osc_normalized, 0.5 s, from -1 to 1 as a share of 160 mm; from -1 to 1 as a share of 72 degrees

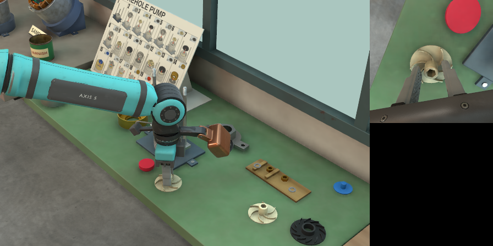R 734 -296 824, 0 0 -100, 68 73 0, 34. Camera 85 -1229 1779, 50 66 -57, 80 -60 0

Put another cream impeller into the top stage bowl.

[-0.001, -0.003, 0.001, 0.002, 0.002, 0.000, 0.77]
